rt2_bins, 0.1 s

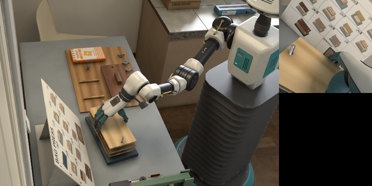R 741 -148 85, -1 1 -100, 96 -27 -2, 96, tips 15 -17 120, 21 112 121, 5 111 123, -12 111 120, -29 105 102. Base. Camera 1468 654 1251, -55 -51 -67, -75 65 12

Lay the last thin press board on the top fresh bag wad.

0 128 128 128 128 128 128 1 128 128 128 128 128 128 128 128 128 128 128 128 128 128 128 128 128 128
